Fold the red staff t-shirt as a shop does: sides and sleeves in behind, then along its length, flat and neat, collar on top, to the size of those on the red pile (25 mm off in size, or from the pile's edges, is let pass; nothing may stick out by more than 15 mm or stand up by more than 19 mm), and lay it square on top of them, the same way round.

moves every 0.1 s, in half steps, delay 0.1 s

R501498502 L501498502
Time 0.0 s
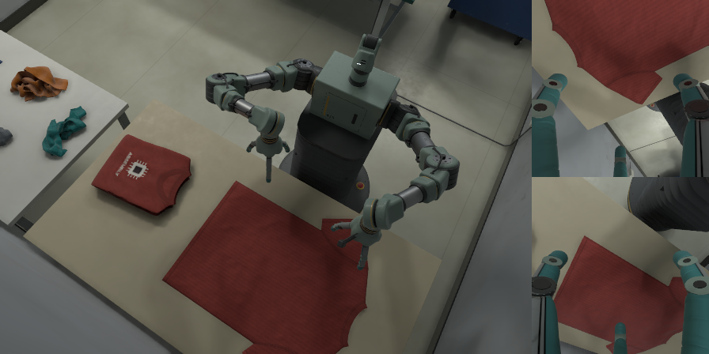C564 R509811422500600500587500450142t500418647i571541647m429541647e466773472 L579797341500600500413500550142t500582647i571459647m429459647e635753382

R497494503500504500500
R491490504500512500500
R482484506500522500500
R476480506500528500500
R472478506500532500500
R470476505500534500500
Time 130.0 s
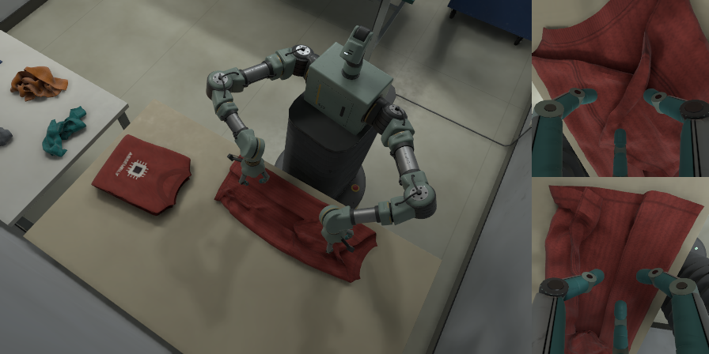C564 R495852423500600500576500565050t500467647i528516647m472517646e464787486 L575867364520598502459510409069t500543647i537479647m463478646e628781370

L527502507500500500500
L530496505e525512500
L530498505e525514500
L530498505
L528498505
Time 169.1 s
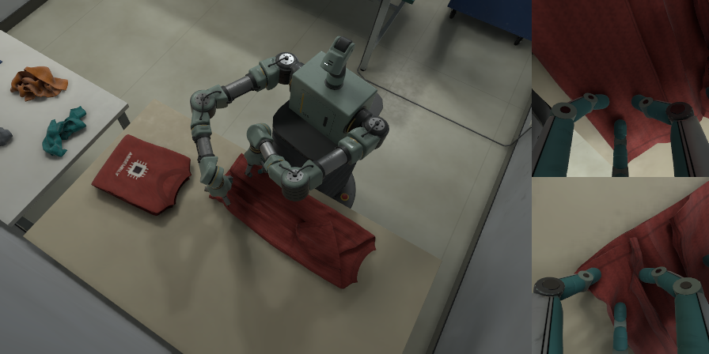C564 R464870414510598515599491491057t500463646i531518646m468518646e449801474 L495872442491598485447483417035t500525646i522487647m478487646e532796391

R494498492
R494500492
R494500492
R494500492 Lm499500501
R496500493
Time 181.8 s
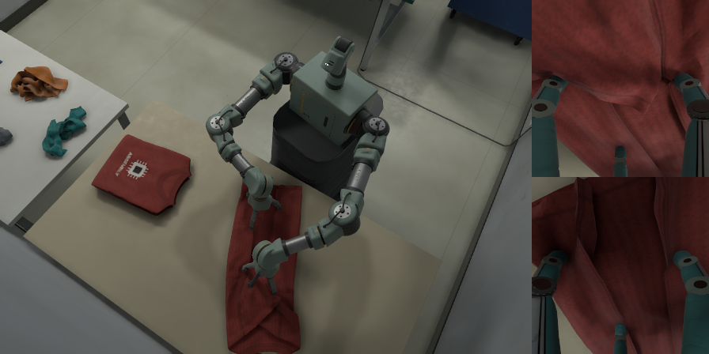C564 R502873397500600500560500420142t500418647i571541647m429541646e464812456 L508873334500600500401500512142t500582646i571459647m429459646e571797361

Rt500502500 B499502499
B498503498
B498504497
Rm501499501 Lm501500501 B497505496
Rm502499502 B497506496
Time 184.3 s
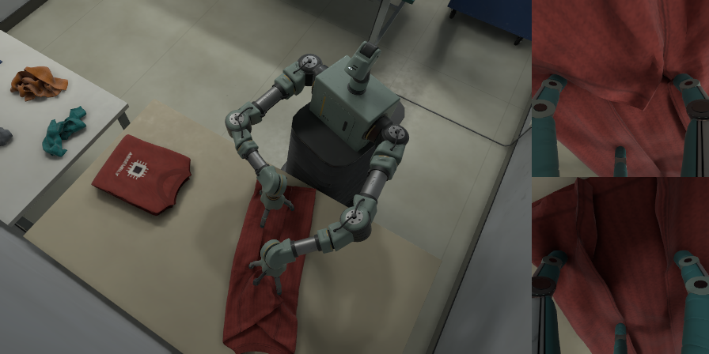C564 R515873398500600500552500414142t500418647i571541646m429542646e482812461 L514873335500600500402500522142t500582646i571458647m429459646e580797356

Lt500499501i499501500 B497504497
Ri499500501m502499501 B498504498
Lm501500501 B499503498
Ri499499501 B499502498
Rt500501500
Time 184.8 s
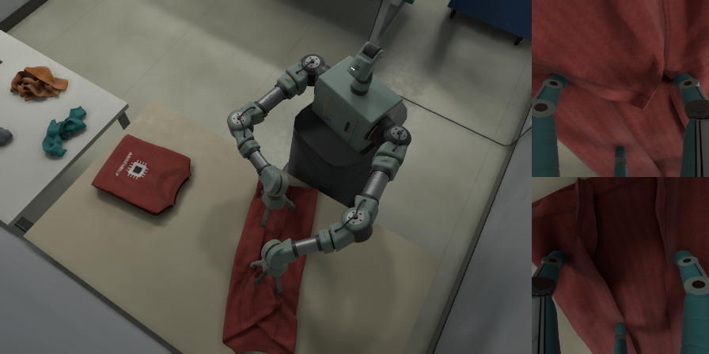C564 R516873398500600500551500414142t500418647i572541647m429541647e484812461 L515873335500600500403500523142t500582647i571459647m428459647e581797355

Lt500498501
B500501500
Ri499499500 B499502499
Rt500501501m501499501 B498503498
B497504497
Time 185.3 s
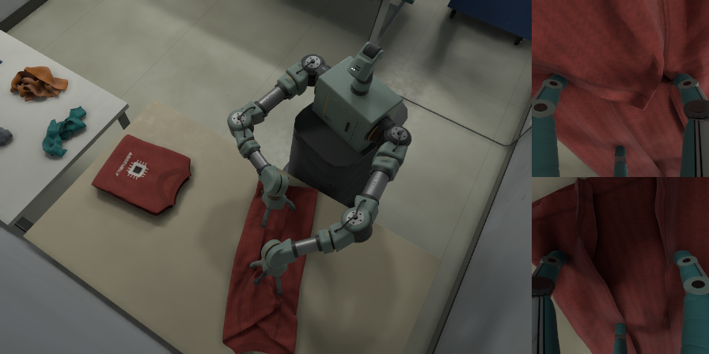C564 R516873398500600500551500414142t500418646i571541647m429541647e484812461 L515873335500600500403500523142t500582647i571459647m429459647e581797355

Rt500502501i499500500m502499501 B497505496
Lt500499500m501500500 B497506496
B496506496
B496507495
Ri500501500 Lm502499500 B495508494
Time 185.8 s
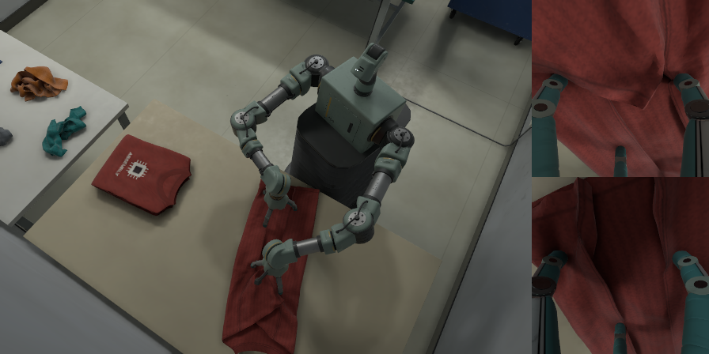C564 R518873399500600500550500413142t500418647i570540647m429541647e487812461 L516873335500600500403500524142t500583646i571459647m429459647e582797355

B495509494
Ri501501500 B495509494
Rm503500500 B495509494
B494509493
Rm502500500 Lt500498501 B494510493
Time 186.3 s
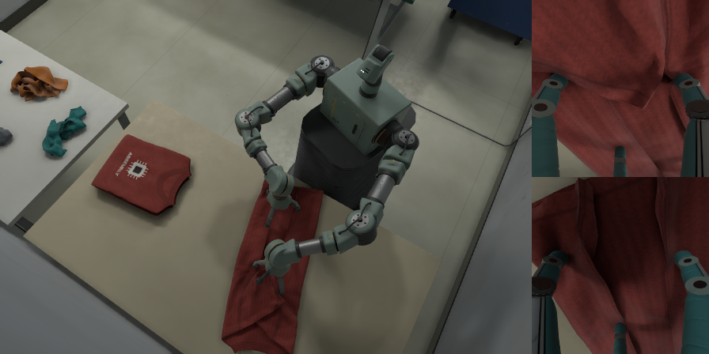C564 R521873398500600500548500412142t500418647i571542646m429541647e491812462 L517873335500600500404500526142t500583646i571459647m429459646e584797353

Ri499499500 Li500499500m501500500 B494510493
B495510493
Lt500498501 B494509493
Rt500502501 B494510493
Li499500500 B494509493
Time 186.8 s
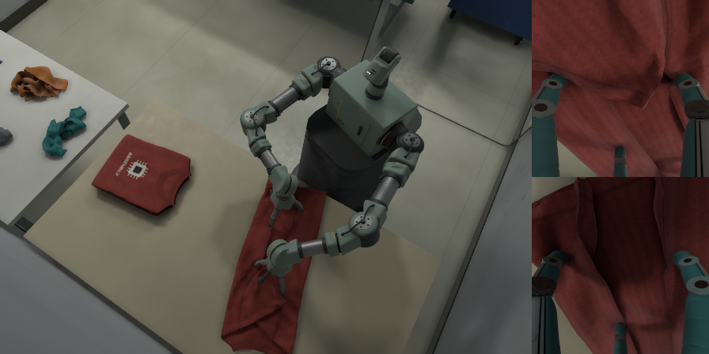C564 R524873398500600500545500411142t500418647i571541646m430541646e496812463 L519873335500600500404500529142t500583646i572459646m429459646e586797352

Rm501499501 Lm500500501 B495509493
B495508494
B496508494
Rm501500501 B496508495
Rt500501500i501500500 B496507495
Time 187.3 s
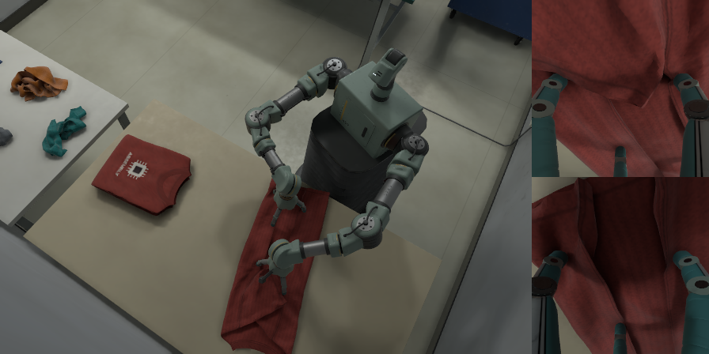C564 R527873399500600500543500410142t500419647i571541646m429541647e500812463 L521873335500600500405500531142t500582647i571459646m428459647e588797350

B496506496
Lm502500500 B497505496
Ri500500501 B497504497
B498503498
Ri499500501m503499501 B499503499
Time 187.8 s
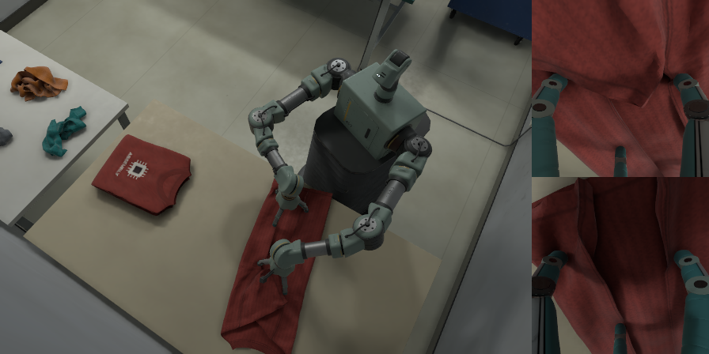C564 R529873398500600500542500409142t500418647i572541646m428541647e503812464 L522873335500600500405500532142t500582647i571459646m429459646e589797349

hold
Rm503499500
Rt500502501i498500500m502500500 B499500499
B499501498
Lt500499500 B498502498
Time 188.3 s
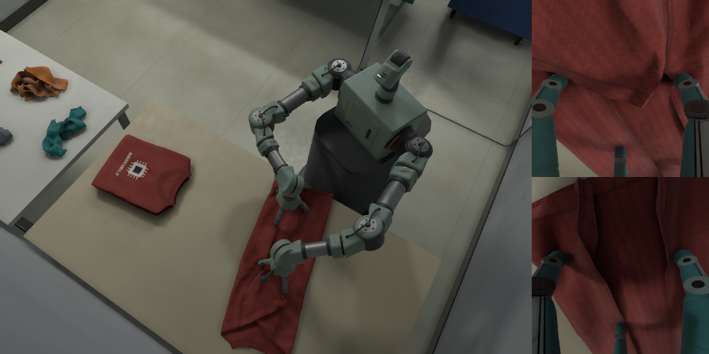C564 R529873398500600500542500409142t500419647i572541646m430541646e504812464 L522873335500600500405500533142t500582647i571459646m429459646e590797349

Lt500499500i500500501m501500501 B498504498
Ri498499501 B497505497
Rm501499501 B497505496
B497506496
Li499501500 B496507495
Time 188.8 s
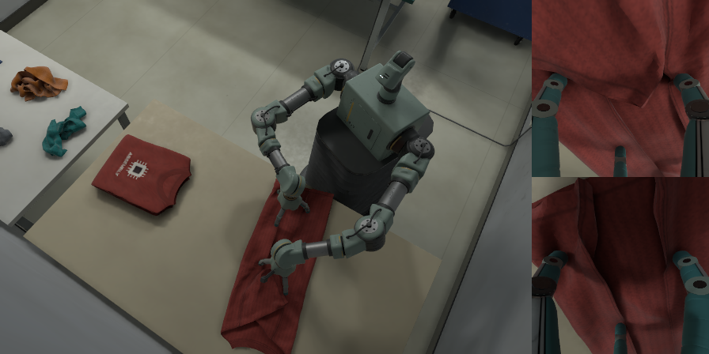C564 R531873398500600500541500409142t500419647i570541647m429541646e506812464 L523873335500600500406500534142t500582646i571459647m429459647e590797348

B495508495
B495508494
Ri500501500 B495508494
Li499500500 B495509493
Ri501501500 Lt500498501 B495509494
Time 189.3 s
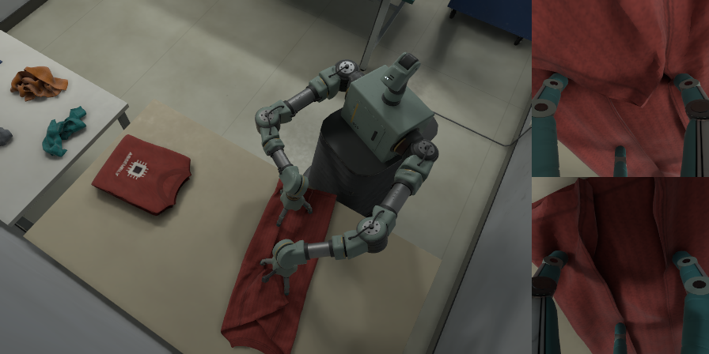C564 R534873398500600500539500408142t500419647i570541647m429541647e510812464 L524873335500600500406500535142t500582646i571460647m429459647e592797347

B494510493
B494510493
Ri500499500 Li499499500 B494510493
B494510493
Rm501500500 Lt500498501 B494510493
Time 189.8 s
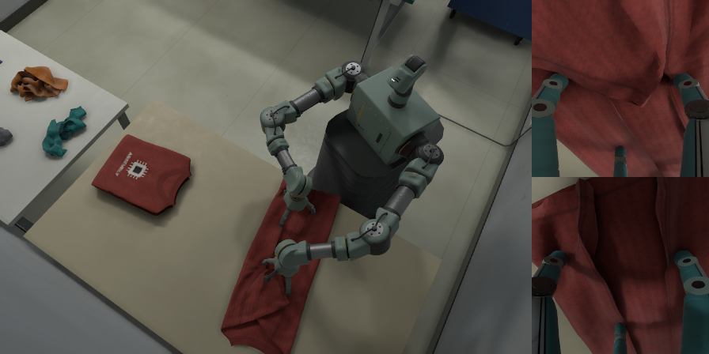C564 R537873398500600500537500407142t500419647i571541647m429541647e515812464 L526873335500600500407500538142t500582647i571459647m429459647e594797345

B495509493
Rt500501500 B495509494
Ri499500500 B495509494
Li500499500 B495509494
B495507494
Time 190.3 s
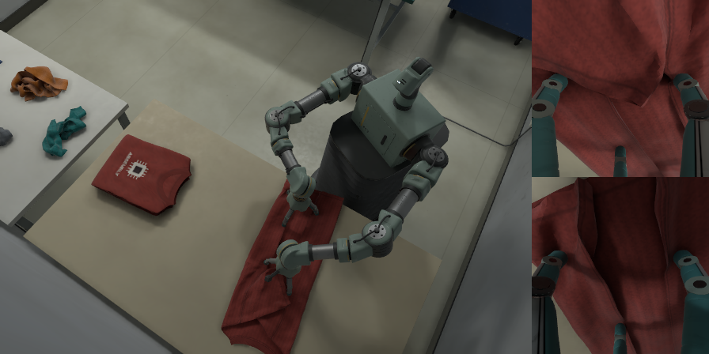C564 R540873397500600500535500406142t500418647i571541647m429541646e519812464 L527873335500600500408500540142t500582647i571459646m429459647e596797343

B496507495
Rt500502501 Lm502500500 B496506495
Rm502500501 Li500500501 B497506496
Lt500499500i500501501 B497505497
B498504498
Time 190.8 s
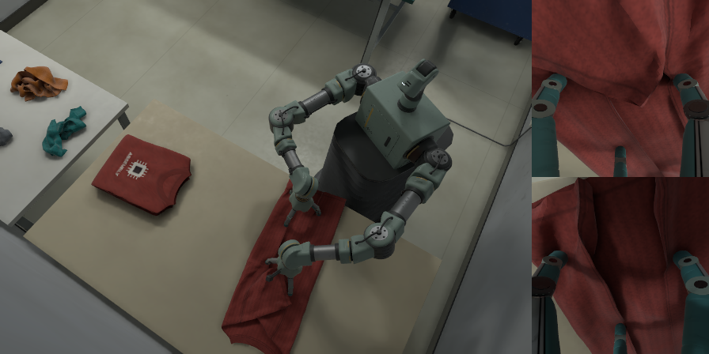C564 R542873397500600500533500406142t500419647i571541647m429541646e523812464 L529873335500600500409500541142t500582647i572458647m429459646e597797342

Rt500502501 Li499501500 B498503498
B499502498
hold
Rt500502501 Lm501500500
B499501499
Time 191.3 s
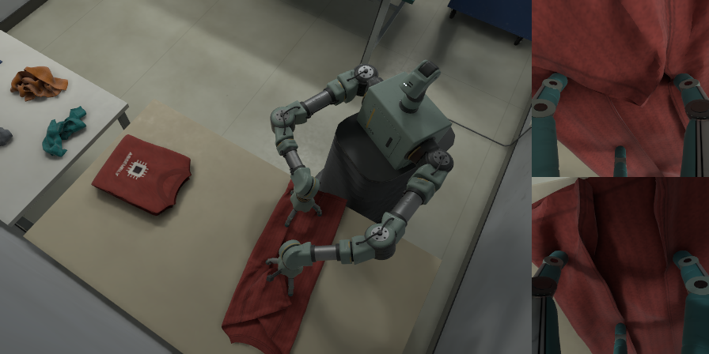C564 R543873397500600500533500405142t500419647i571541647m429541647e524812464 L529873334500600500409500542142t500583646i571459646m429459646e598797341

Lm501500501 B498502499
Lt500498501 B498503498
Rt500501500 Lm500500501 B498504497
Li498500501 B497505496
Rm501499501 Lt500498501 B497505496
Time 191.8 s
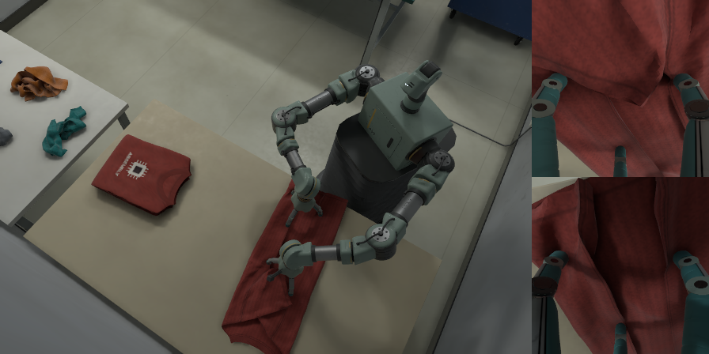C564 R544873397500600500532500405142t500419647i571541646m429541647e526811464 L529873334500600500410500543142t500582647i571459647m429459647e598797341

Rt500501500 B496506496
Ri501500500 B496507495
Rm502499501 Li499500500m501500500 B495508495
Rt500501501 B495508494
B495509494
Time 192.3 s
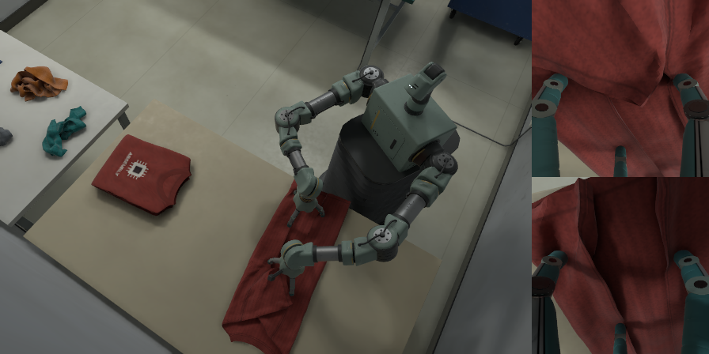C564 R546873396500600500530500405142t500418646i572541646m428541647e529812464 L531873334500600500410500544142t500582647i571459647m429459647e600797340

Rt500502501i499500500 B495509493
Rm503499501 B495509493
B494510493
Lt500499500 B494510493
B494510493
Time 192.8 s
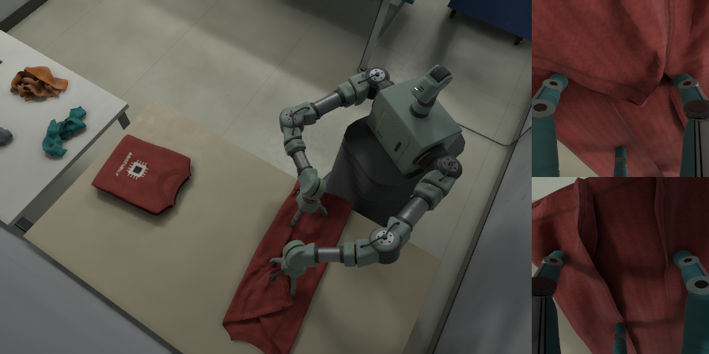C564 R549873396500600500528500404142t500419647i571541646m429541647e533812464 L532873334500600500411500546142t500582647i571459647m429459647e601797338

B494510493
Rm502500500 B494510493
Ri499501501 B495509494
B495509494
Rt500501500 Li500499500 B495509494
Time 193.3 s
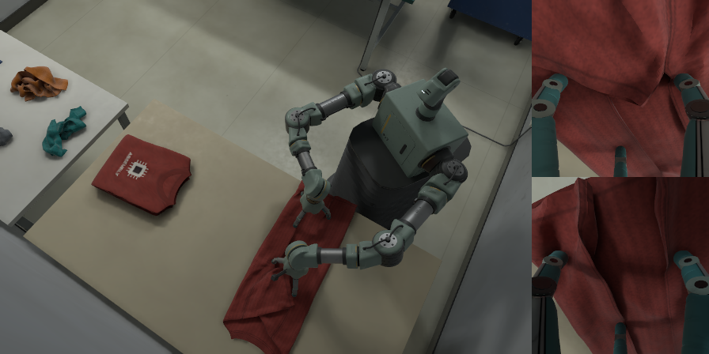C564 R552873395500600500526500403142t500419647i571541646m430541647e538812464 L534873334500600500412500548142t500583646i571459647m429459647e603797336

Rm501500500 Lt500498501 B495508494
Ri499499500 Lm502499501 B496507495
B496507495
Rt500501501m501500501 B496506495
Rm500500501 Lt500498501i499500500 B497505496
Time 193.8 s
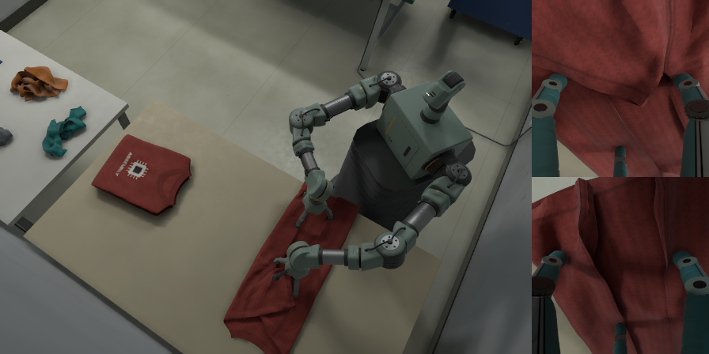C564 R555873394500600500524500403142t500419647i570541647m430541646e542812463 L535873333500600500413500550142t500582647i571458646m429459647e604797334

Rt500502501 B497504497
Ri501500500 Lm501500500 B498504498
hold
Li500501501 B499501499
hold
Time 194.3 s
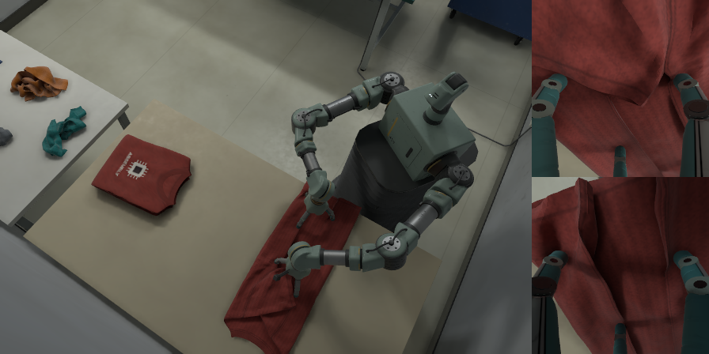C564 R556873394500600500523500403142t500419647i571541646m428541647e544812463 L536873333500600500414500551142t500582647i571459646m429459647e605797333

Rm502500501 B499501499
B499502499
Rt500501500 B498503498
Rm503499500 Lm501501500 B498504497
Li499500500 B497506496
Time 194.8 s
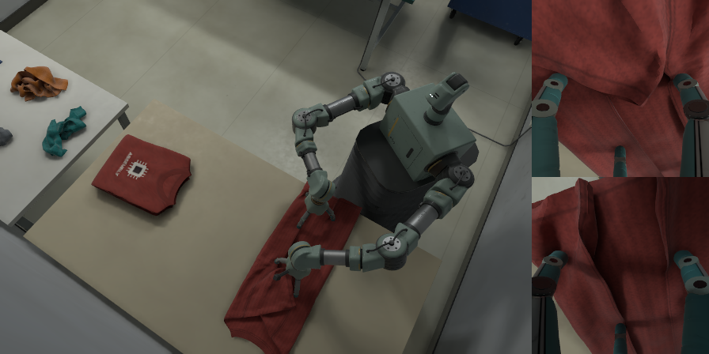C564 R557873394500600500522500403142t500419647i572541646m429541647e546812463 L536873333500600500414500551142t500582647i572459647m430459647e606797333

Lt500499500 B496507495
Rt500501501i499499501 B495508494
Rm501499501 B495508494
Rt500502501 Li499500500m500499501 B495509494
Ri499500500 B495509494
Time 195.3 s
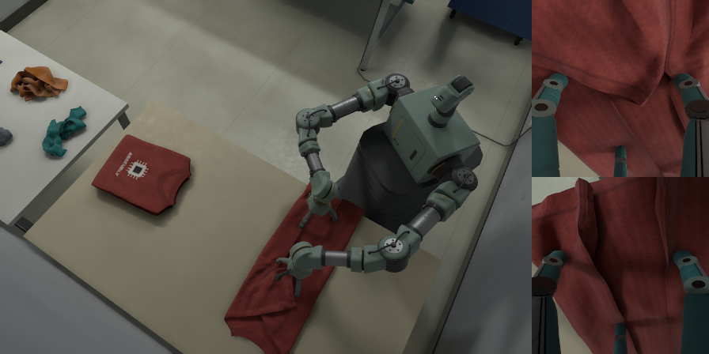C564 R559873393500600500521500402142t500418647i571541647m429541646e549812463 L538873333500600500415500553142t500583646i571459647m429460646e607797332

B495509493
Ri499500500 Li499499500m501500500 B494509493
B494510493
B494510494
Rt500501501i500501500 B495509494
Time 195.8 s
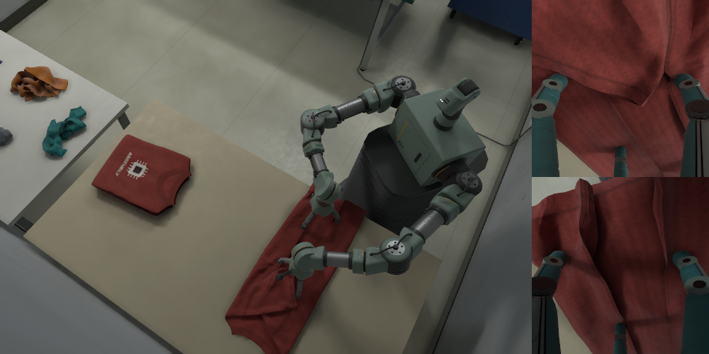C564 R562873392500600500518500402142t500419647i571540647m429541647e553812462 L539873333500600500416500555142t500583646i571459646m429459647e608797330

Lt500498501 B495508494
Rt500501500m501500501 B496507494
Rt500501500 Lm502500500 B496507495
B497506496
B497504497
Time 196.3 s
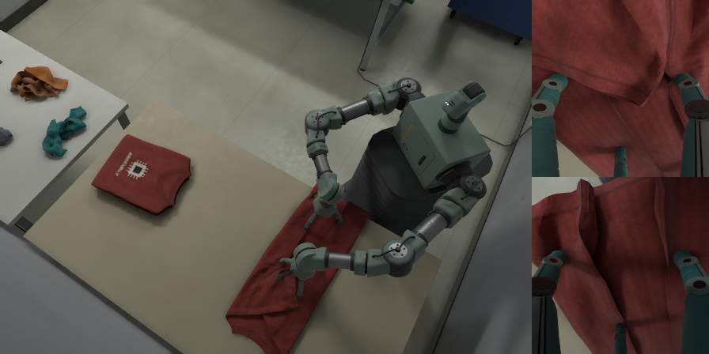C564 R565873391500600500516500401142t500418647i571541647m428541647e557812461 L540873332500600500417500556142t500582647i571459646m429459646e609797328

Rm502500500 Lm501499501 B498503498
Rt500501500
Rt500501500m502500500
Rt500501500
hold
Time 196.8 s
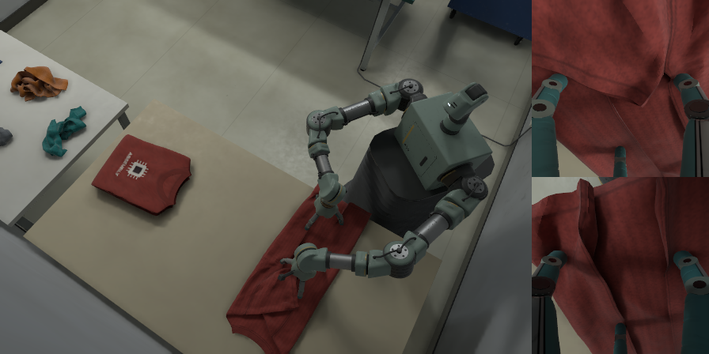C564 R565873391500600500516500401142t500418646i571541647m429541646e559812461 L541873332500600500418500557142t500582647i571459646m429458647e610797327

hold
R501498502i499499500 L501498502500500500500i500500501
Rt500501501 Lm501501500
Rt500502501 L501498502
Ri500499500m501499501 Li500501500
Lm501501501
hold
R505500505 L507500506
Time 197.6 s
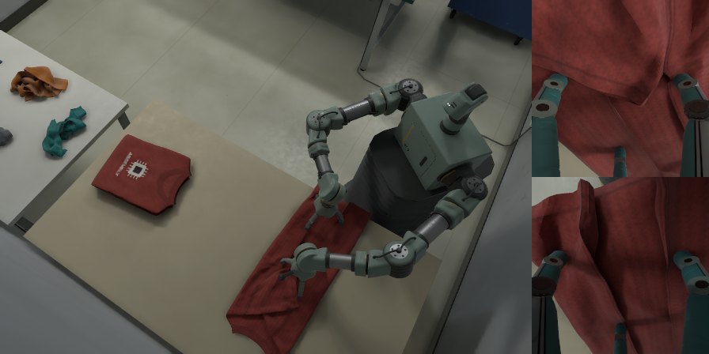C564 R565873391500600500516500401142t500419647i571541646m429541647e559811461 L541873332500600500418500557142t500582647i571459647m429458647e610797327

R508500510 L508500510t500499500
R509502514 L511500515i499501499m501501500
R511502515 L511500515m500501500
R511500515 L510500517
R511500515 L510500517i499500500
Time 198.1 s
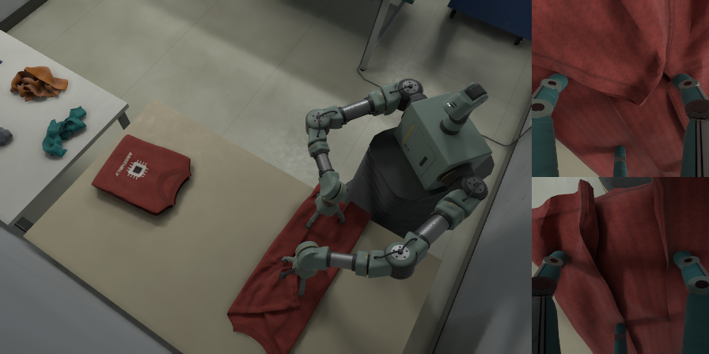C564 R567873393500600500516500401142t500419647i571541646m429541647e558812462 L542873334500600500418500557142t500582647i571460646m430459647e611796326

R508502516i500500501m501498500 L510500517
R508502516 L511500515i499500501
Ri499499501 Lt500499501m499501500
hold
L503502505i499500501
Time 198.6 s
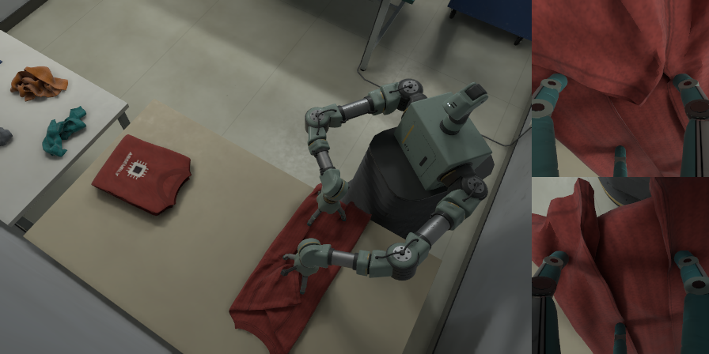C564 R568873395500600500516500401142t500420647i572542647m429540646e557812465 L544873336500600500418500557142t500581647i571459646m429459647e612796325

hold
Rm501500501
hold
R501496502m501500501 L503496505
R501478502i499498501 L503474503t500500499
R501458502 L503452503
R501442502t500499500i499499500 L503438503500496500500t500501500
R503440503500496500500m499501500 L503438505500490500500t500501500i501500500
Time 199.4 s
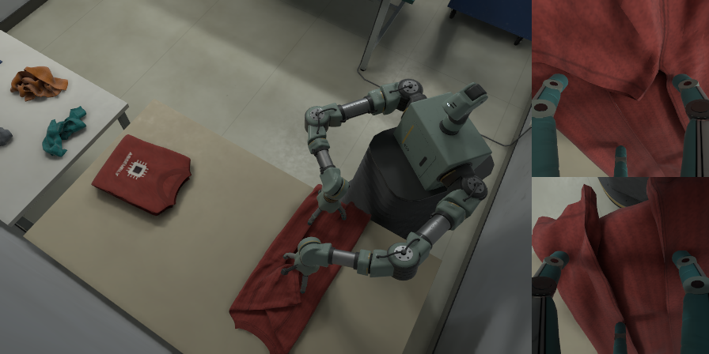C564 R568869395500600500516500401142t500420647i571540647m430540647e557810465 L544868336500600500418500557142t500581647i570459647m429460647e612794325

R501448504500486500500i501501499 L505446503500478500500m500499500
R497456503500478500500t500504499i497499499m504498499 L505454503500470500500t500495500i496503500m505502500
R493460504500472500500t500511500i490495500m511494500 L509460504500464500500t500488500i489506500m511505500
R488462505500470500500t500511500 L515462506500462500500t500488500m510505500
R484462508500468500500t500510500i490495500m509495500 L521464507498458500500t500491499i491505499m509505499
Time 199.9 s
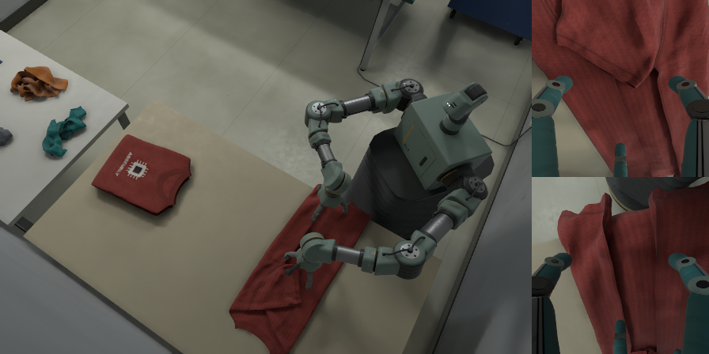C564 R567858396500600500529500404131t500426647i564537647m437537647e557802465 L545858337500600500408500540130t500573647i563463647m437463647e614787324

R479464511498468500500t500506499i491495499m509495499 L523464508498458500500t500494499i491505499m509505499
R472466512498468500500t500505499i491495499m509495499 L527468509500458500500t500495500i490506500m509506500
R470472513500468500500t500505500i490494500m509495500 L531470509500458500500t500494500i490506500m510506500
R466474514500468500500t500507500i489494500m510494500 L535474510500458500500t500493500i489506500m511506500
R463478516500470500500t500508500i489493500m510494500 L538478511500460500500t500492500i490506500m510506500
